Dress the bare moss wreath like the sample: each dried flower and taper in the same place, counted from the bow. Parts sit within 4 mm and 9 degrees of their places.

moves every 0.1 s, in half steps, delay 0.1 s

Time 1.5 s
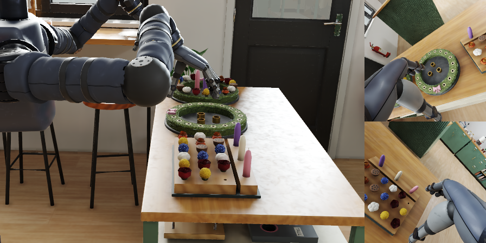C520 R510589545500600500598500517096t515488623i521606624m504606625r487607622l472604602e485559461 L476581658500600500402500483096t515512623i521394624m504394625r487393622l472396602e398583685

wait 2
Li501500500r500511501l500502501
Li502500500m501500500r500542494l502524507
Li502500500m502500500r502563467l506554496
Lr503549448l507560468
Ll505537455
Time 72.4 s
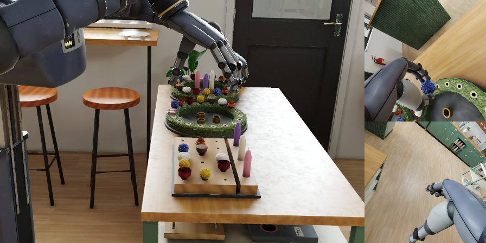C520 R512558462500600500598500482096t515488623i521606624m504606625r487607622l472604602e432533413 L553614665496598520401500483028t515475624i524432625m506433625r490457557l478459551e457547680

L538544604501474498500
L532560587500480500500
L522564560503488499500
L513556533503494499500
L504538512
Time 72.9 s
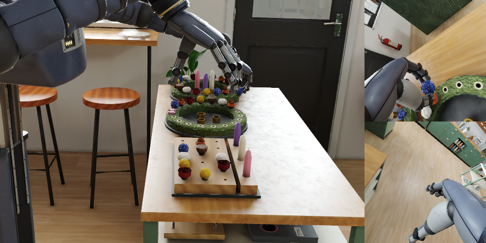C520 R512558463500600500598500482096t515488623i521606624m504606625r487607622l472604602e432533413 L561627688492598519407499464028t515475624i524432625m506433625r490457557l478459551e465555675

L501518503
hold
hold
hold
L501512498
L499524497
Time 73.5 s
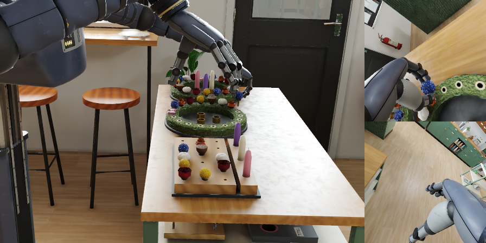C520 R512558462500600500598500482096t515488623i521606624m504606625r487607622l472604602e432533413 L562631689492598519407500464028t515475624i524432625m506433625r490457557l478459551e466557673

L498530499
L500530500
L500534500
L499534502t500494499m500503499
L500526500t500498500i500501500m500501500
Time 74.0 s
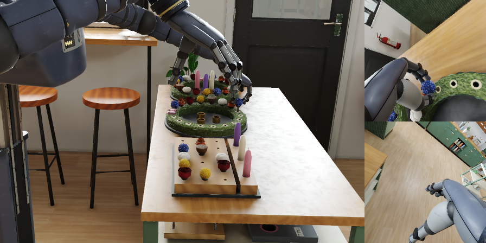C520 R512558463500600500598500482096t515488623i521606624m504606625r487607622l472604602e432533413 L562639689492598519407500464028t515475624i524432625m506433625r490457557l478459551e468561671

L500516500t500501500i500499500m500499500
Lt500502500i500498500m500498500
L498502499t500503500i500496500m500497500
Lt500504500i500495500m500496500
L500500500t500505500i500494500m500493500r500500502l500500501
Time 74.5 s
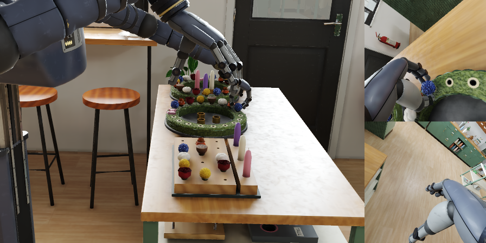C520 R512558462500600500598500482096t515488623i521606624m504606625r487607622l472604602e432533413 L562643689492598519407500464032t514477624i524430625m506430625r490457557l478459551e469563670

Lr500502506l501502506
Ll501502505
L500496500r500500502l500500502
L500478500t501501500r500500502l500500502
L499458497l501501503
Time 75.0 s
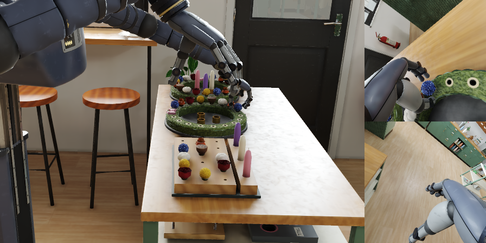C520 R512558463500600500598500482096t515488623i521606624m504606625r487607622l472604602e432533413 L562642689492598519407500464044t514482624i524424625m506424625r490459562l478460556e468562670

L493438484500502500500
L484424465500504500500r500500502l501500502
L471420436500506500500
L461428409500510500500t500499500r500501502
L454446389500514500500i500501500m500501500
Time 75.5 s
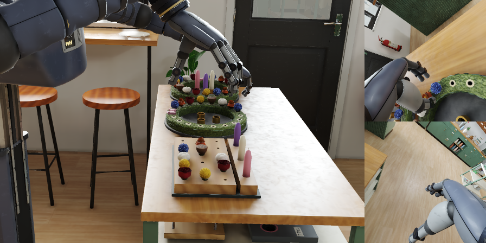C520 R512558463500600500598500482096t515488623i521606624m504606625r487607622l472604602e432533413 L558626682493598520406500467044t515483624i524424625m506423625r490459565l479461560e462554676

L451462380499516502500e480472514
L446476375499518502500e488480509
L446484375499520502500
L446490372499520502500
L446492372497522501500
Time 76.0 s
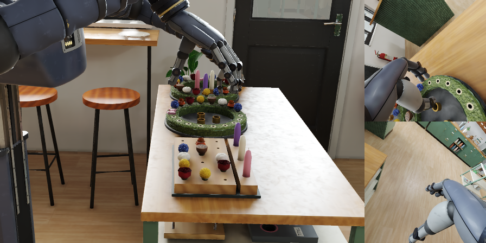C520 R512558462500600500598500482096t515488623i521606624m504606625r487607622l472604602e432533413 L544616647497598521401501483043t515482624i524425625m506424625r490460566l479461560e458549679

L446494372499522502500
L446496375499522502500
L446496375499524502500
L446498375499522502500e547540465
L447498373500522500500e554550453
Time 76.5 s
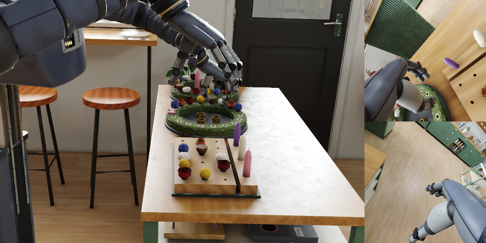C520 R512558462500600500598500482096t515488623i521606624m504606625r487607622l472604602e432533413 L531614616501598521400500502043t515482624i524425625m506424625r490460566l479461560e464556675

L447500373500522500500e556560440
L445506374499520502500e557566427
L446512375499520502500e557566415
L449524379500518500500e550568404
L451536383500516500500e539568400
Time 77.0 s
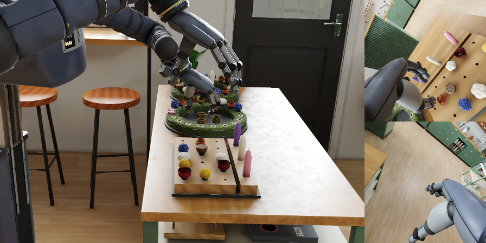C520 R512558462500600500598500482096t515488623i521606624m504606625r487607622l472604602e432533413 L516616578505598520403500524043t515482624i524425625m506424625r490460566l479461560e482575652

L456554397500512500500e523562411
L465566418500508500500
L476566451500506500500
L488552477
L495530492
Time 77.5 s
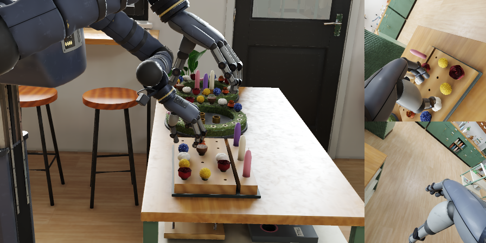C520 R512558462500600500598500482096t515488623i521606624m504606625r487607622l472604602e432533413 L507631556507598520405500532043t515482624i524425625m506424625r490460566l479461560e483588636

hold
hold
L500500500
L500502500
L499518502
